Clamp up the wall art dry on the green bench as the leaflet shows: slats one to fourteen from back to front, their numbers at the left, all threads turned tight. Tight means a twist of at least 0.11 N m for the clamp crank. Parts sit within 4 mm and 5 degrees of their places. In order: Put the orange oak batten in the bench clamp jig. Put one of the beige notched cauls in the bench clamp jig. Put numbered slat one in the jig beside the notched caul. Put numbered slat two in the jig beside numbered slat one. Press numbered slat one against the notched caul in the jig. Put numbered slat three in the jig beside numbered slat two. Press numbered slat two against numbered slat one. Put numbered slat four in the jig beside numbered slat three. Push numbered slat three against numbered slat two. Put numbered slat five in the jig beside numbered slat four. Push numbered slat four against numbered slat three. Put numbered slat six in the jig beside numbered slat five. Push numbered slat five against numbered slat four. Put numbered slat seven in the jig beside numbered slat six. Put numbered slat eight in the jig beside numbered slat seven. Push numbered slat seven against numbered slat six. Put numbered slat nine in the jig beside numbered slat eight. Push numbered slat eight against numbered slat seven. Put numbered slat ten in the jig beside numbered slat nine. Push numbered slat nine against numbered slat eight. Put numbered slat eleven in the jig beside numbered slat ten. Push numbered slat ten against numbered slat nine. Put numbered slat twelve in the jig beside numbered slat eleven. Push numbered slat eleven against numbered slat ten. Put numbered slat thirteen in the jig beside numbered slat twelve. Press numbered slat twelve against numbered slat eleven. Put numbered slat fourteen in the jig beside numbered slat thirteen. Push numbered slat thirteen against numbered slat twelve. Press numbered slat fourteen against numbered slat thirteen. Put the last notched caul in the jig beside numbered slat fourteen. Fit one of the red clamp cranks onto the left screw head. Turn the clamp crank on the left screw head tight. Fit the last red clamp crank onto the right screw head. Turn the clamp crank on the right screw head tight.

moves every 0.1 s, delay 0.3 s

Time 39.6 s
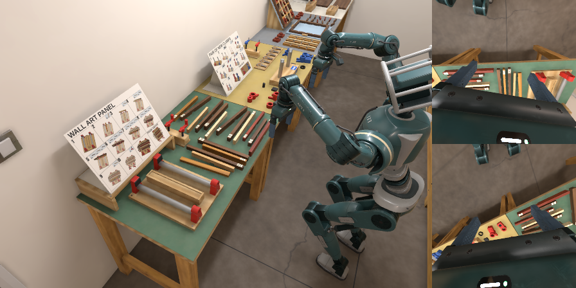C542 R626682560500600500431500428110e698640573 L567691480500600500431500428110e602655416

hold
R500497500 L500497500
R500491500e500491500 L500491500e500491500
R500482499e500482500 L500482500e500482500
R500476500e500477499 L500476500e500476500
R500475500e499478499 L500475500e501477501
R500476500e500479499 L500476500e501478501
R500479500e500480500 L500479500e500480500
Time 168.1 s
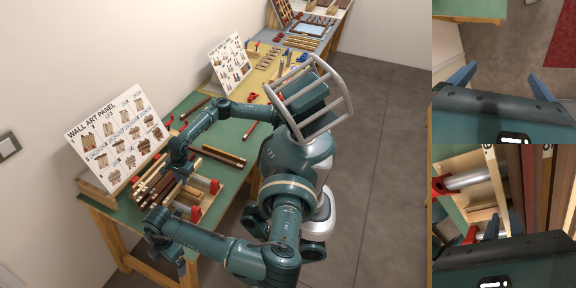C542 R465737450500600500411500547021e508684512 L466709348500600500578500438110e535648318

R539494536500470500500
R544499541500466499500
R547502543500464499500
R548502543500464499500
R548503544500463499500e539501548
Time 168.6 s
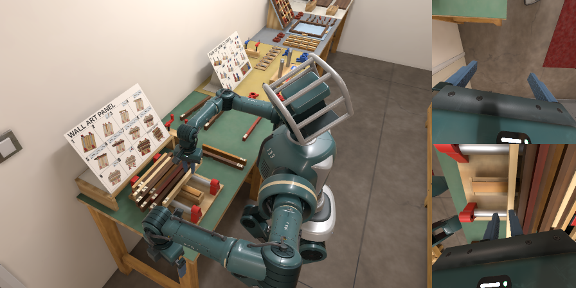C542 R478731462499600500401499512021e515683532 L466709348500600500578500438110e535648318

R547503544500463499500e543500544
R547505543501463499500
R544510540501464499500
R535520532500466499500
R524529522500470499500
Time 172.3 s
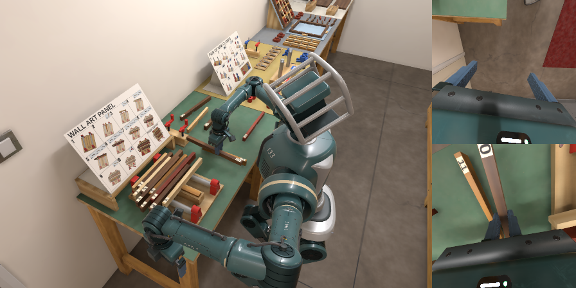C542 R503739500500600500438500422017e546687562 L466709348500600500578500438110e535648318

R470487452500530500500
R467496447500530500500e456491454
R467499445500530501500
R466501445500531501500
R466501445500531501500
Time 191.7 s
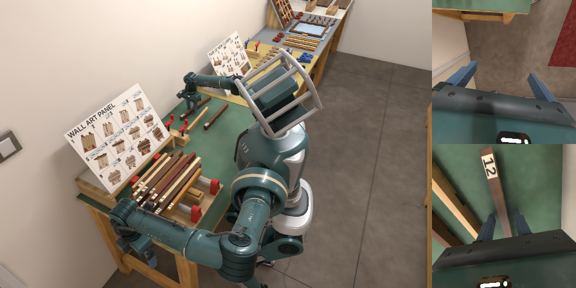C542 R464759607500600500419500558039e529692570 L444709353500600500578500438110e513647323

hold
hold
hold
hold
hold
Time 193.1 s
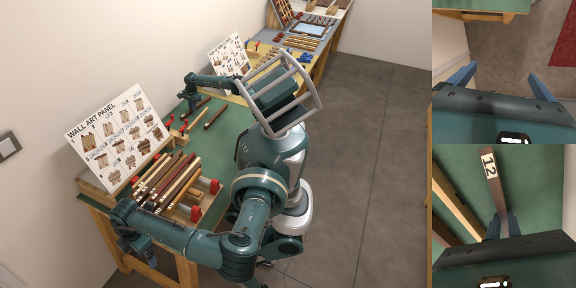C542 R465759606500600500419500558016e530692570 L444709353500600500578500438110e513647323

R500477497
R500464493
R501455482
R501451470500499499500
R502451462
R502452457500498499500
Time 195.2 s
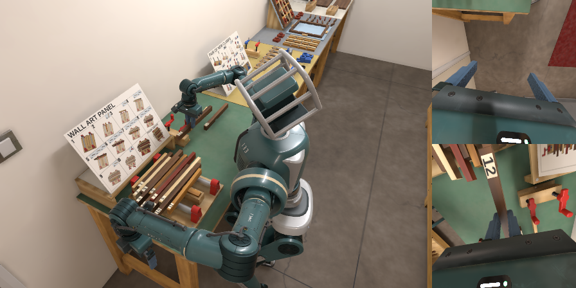C542 R471720514500600501414500552016e521676566 L444709353500600500578500438110e513647323

R504501435499499500500
R504503435499499500500
R504506437499498500500
R504514438500498500500e470498452
R504522442e474505451
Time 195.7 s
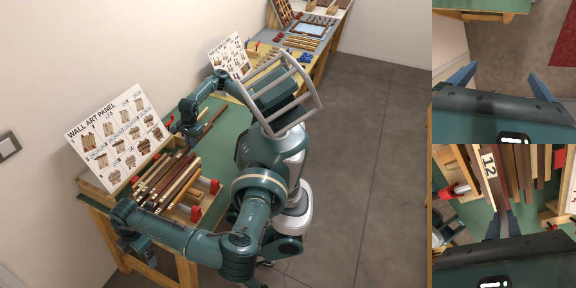C542 R474720480500600501413500550016e500674546 L444709353500600500578500438110e513648323

R504526446500498501500e479509454
R503526453
R502518469
R501509483
R499503495499500500500
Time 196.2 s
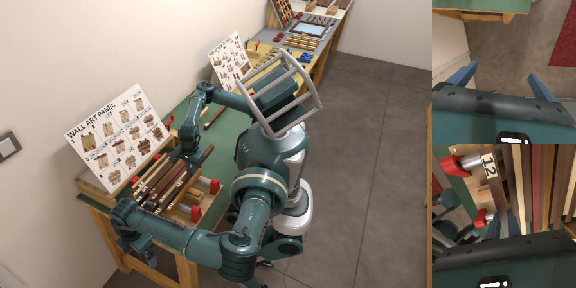C542 R476730449500600501412500547016e487677520 L444709353500600500578500438110e513647323

R499501499
hold
hold
hold
R501502501
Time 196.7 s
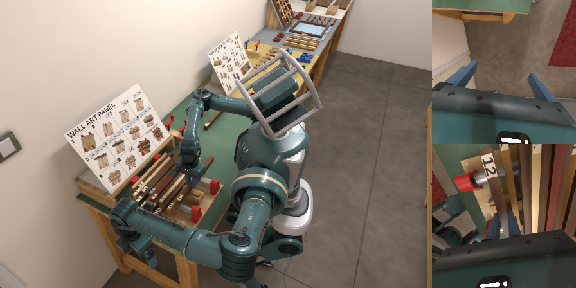C542 R477734442500600500412500547016e486678517 L444709353500600500578500438110e513647323

R502505501
R503512501500499500500
R502517501
R501519501
R499517501
R496512502
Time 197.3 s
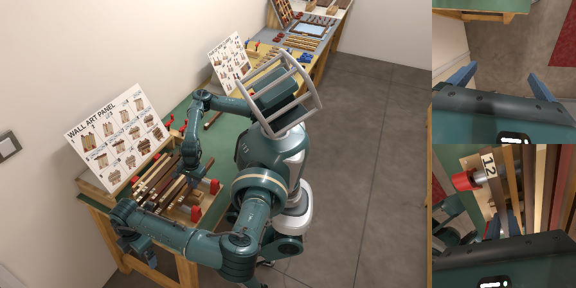C542 R478739442500600500411500546016e486681517 L444709353500600500578500438110e513648323

R492506504
R493502504
R495500503
hold
hold
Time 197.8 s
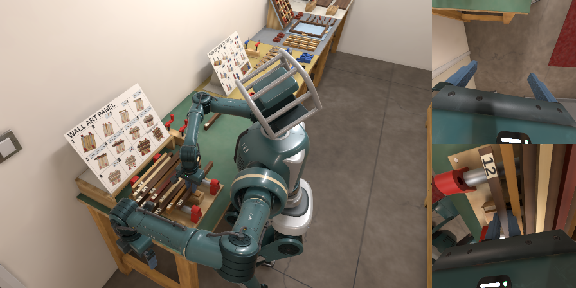C542 R475744444500600500411500546016e486683518 L444709353500600500578500438110e513647323

hold
R499501500500500500510
R499501500500500500507
hold
R500500500
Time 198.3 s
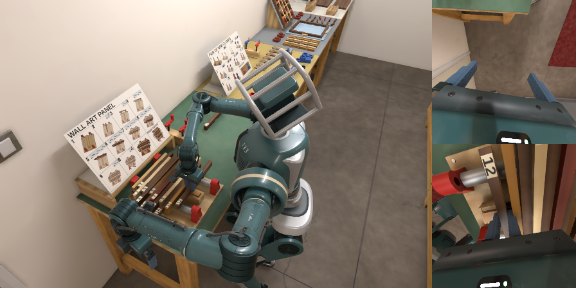C542 R475744444500600500411500546019e486683518 L444709353500600500578500438110e513648323

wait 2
R501499500
R501496499
R501485499
R500475500
R499475503
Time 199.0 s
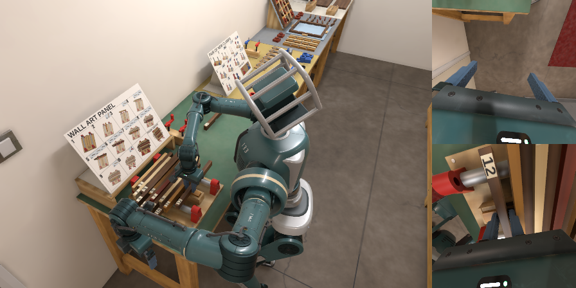C542 R475744444500600500411500546023e486683518 L444709353500600500578500438110e513648323

R499481508
R500485524
R501488541500500500514
R500494556
R501500564
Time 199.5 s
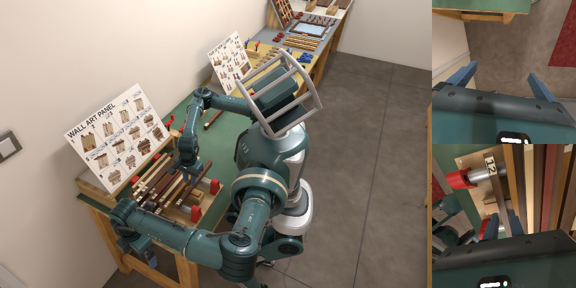C542 R475733448500600500411500546023e487678523 L444709353500600500578500438110e513648323

R502503567
R503503567
R509502565
R517502562
R526501561
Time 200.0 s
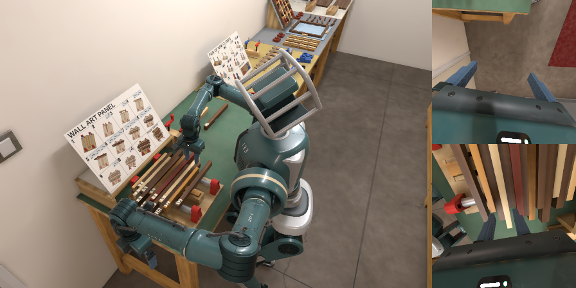C542 R475732482500600500411500546037e503679552 L444709353500600500578500438110e513648323

R533500558e563499536
R536500557501501499500
R537500557
R537500557
R538500557
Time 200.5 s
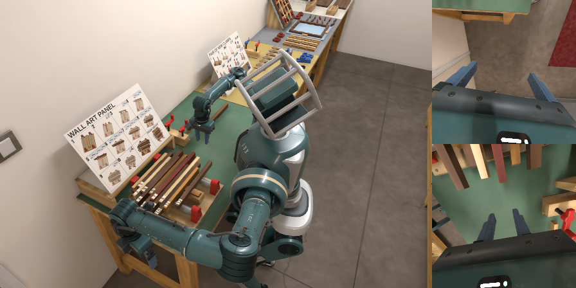C542 R489732514500600500411500546037e535680573 L444709353500600500578500438110e513648323

R540501555
R542504549
R549509542
R555513534
R558515528
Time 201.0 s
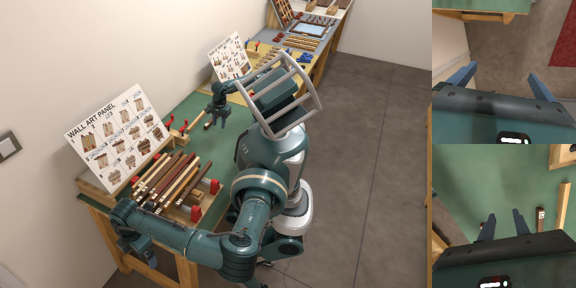C542 R510733542500600500412500547037e577684576 L444709353500600500578500438110e513648323

R560516527500501500500
R556516525e560501452 Le500500499
R551514522e547501454
R535509515e528502468
R519505508
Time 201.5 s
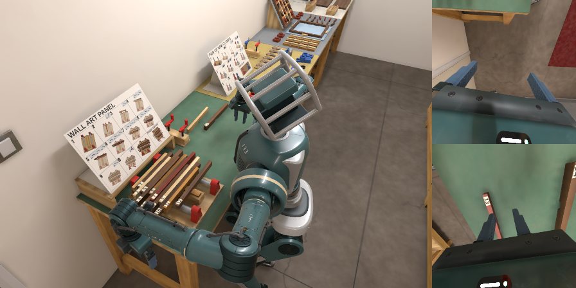C542 R540741558500600500412500547037e615685556 L444709353500600500578500438110e513648323

R507502504
hold
hold
R500500500
hold
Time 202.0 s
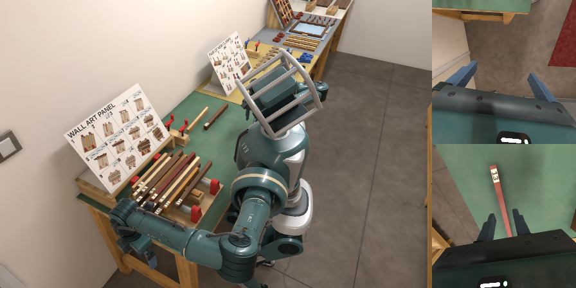C542 R550743563500600500412500547037e623686546 L444709353500600500578500438110e513648323

hold
R504505505
R508512510
R512522516
R513529518500501500500
R510529513e500503499
R504525505e499506501
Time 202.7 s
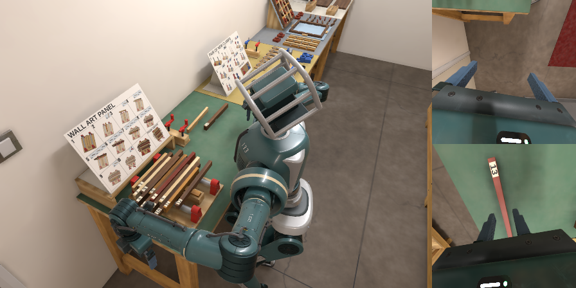C542 R553749567500600500412500547037e624685545 L444709353500600500578500438110e513648323

R500516501
R500507500
R500502500
hold
hold
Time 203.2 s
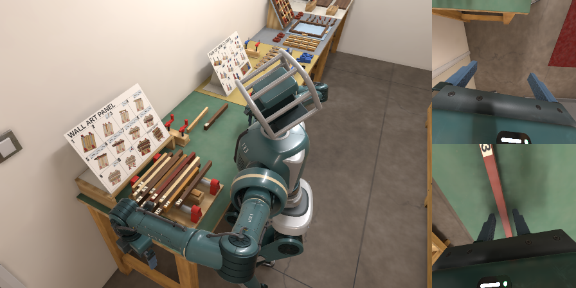C542 R555759570500600500412500548037e624687546 L444709353500600500578500438110e513648323

R500500500500500500463
hold
hold
hold
hold
hold
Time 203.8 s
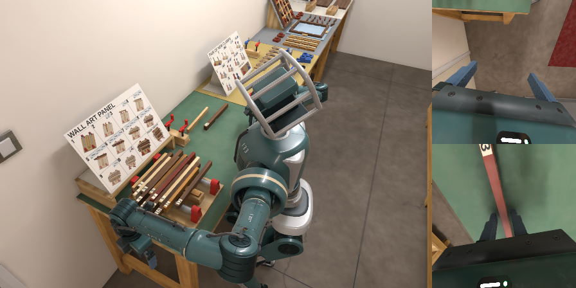C542 R555760570500600500412500548021e624687546 L444709353500600500578500438110e513648323

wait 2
R500496500
R500490500
R497479498
R491468494e498498502
R479464487e491499512
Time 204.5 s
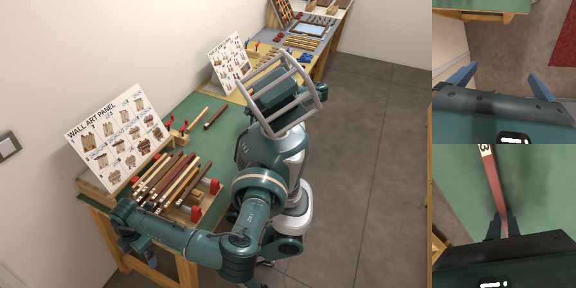C542 R555758570500600500412500548014e624686545 L444709353500600500578500438110e513648323

R466465479e482501524
R457468473e469503535
R452470470
R451471469
R452471469
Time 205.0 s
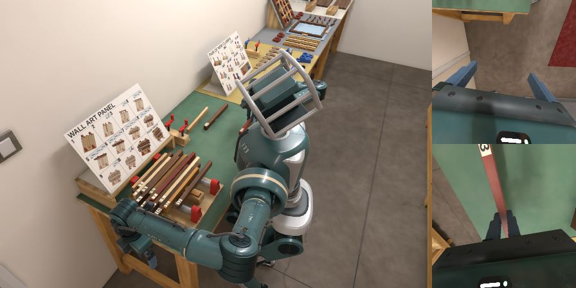C542 R545742563500600500412500548014e617686554 L444709353500600500578500438110e513648323

R451470468500499500500
R451472468
R455478464
R459484457
R463492451
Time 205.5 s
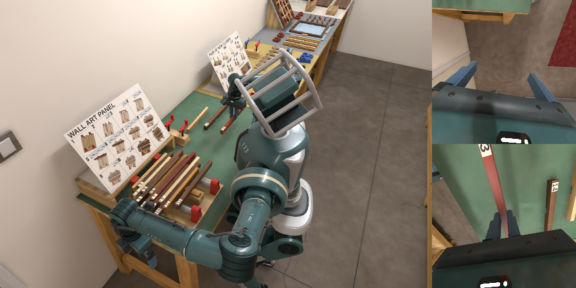C542 R519726547501600501412500547014e584683574 L444709353500600500578500438110e513648323

R465497446e426490498
R467500443e426488490
R467500443e427489482
R468501444e431492475
R467501444e433492466
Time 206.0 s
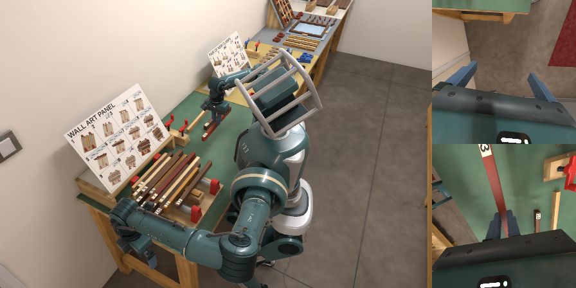C542 R499720522501600501412500547014e543678575 L444709353500600500578500438110e513648323

R468501444e440492462
R469501443499499501500
R474503442
R481508442
R490513440
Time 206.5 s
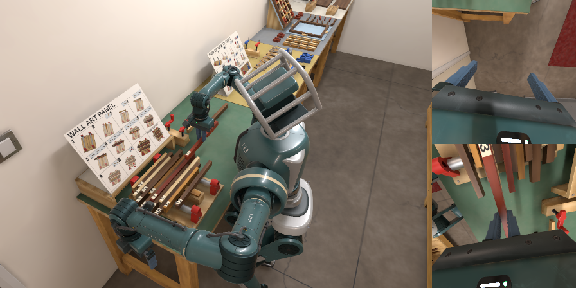C542 R482720492501600501412500547014e509674557 L444709353500600500578500438110e513648323

R497517439
R502519439
R503519439
R503517443500499500500
R502516449
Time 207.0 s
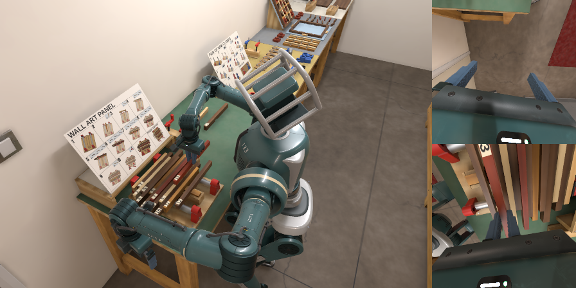C542 R476726460501600501412500547014e490676530 L444709353500600500578500438110e513648323

R501511465
R500506483499500501500
R499502494
hold
hold
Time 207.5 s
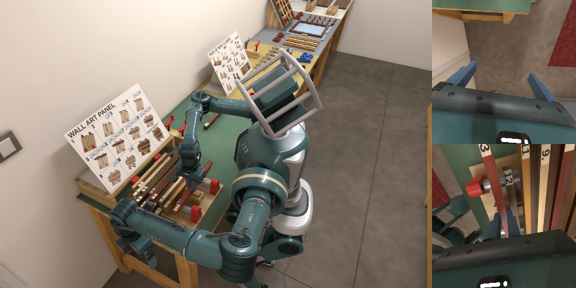C542 R478734435501600501411500546014e484679509 L444709353500600500578500438110e513648323

R500500501
hold
hold
hold
R500502500
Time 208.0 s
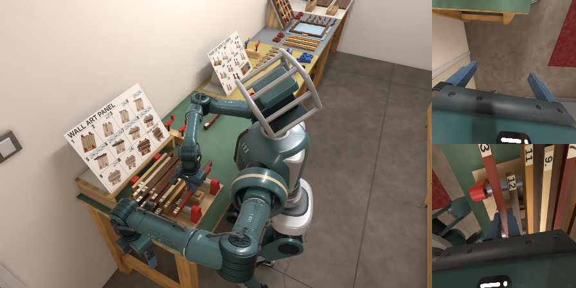C542 R478734434500600500411500546014e484679509 L444709353500600500578500438110e513648323

R501505501
R501512501
R501518501
R500520500
R499518501
R495511502
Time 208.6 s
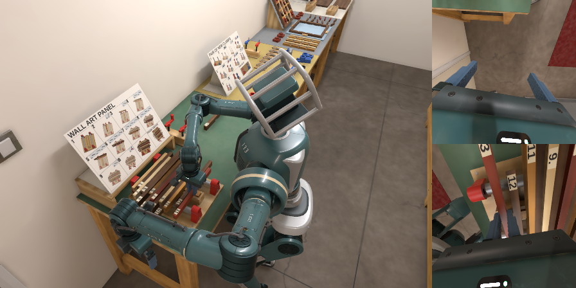C542 R478739434500600500411500546014e484681509 L444709353500600500578500438110e513648323

R493505504
R492504505
R493504505
hold
hold
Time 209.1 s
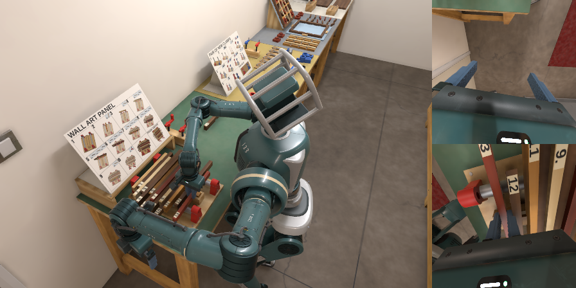C542 R476743435500600500411500546014e484684510 L444709353500600500578500438110e513648323

hold
R499504502
R500504503
R500504504
R501504504
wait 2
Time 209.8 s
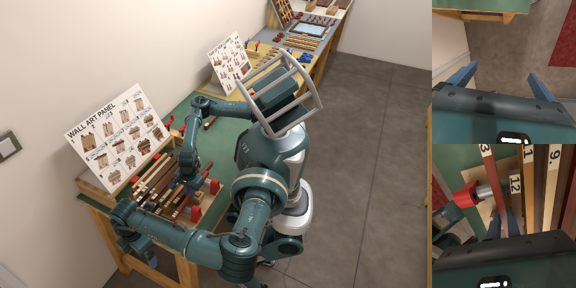C542 R475743436500600500411500546014e484684510 L444709353500600500578500438110e513648323

R499504500
R498504498
R497504497
R498504497
hold
hold
